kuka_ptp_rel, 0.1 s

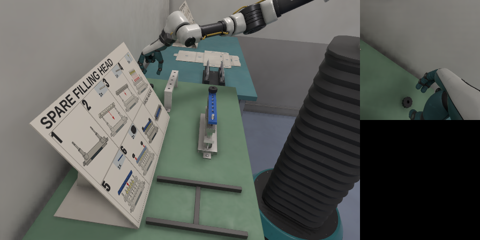R joints 11 55 62 27 -58 48, 389 -732 86, 0 0 -100, 48 -88 0, 44, tips 15 17 124, 24 76 126, 7 77 125, -10 40 66, -21 39 59. Torso joints 436. Base. Camera 1023 -122 470, -66 -46 -59, -60 79 6

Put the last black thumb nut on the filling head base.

PTP_REL {A1 0.77, A2 -0.75, A3 -1.92, A4 -0.15, A5 1.40, A6 -1.17}
GRIP(44.8)
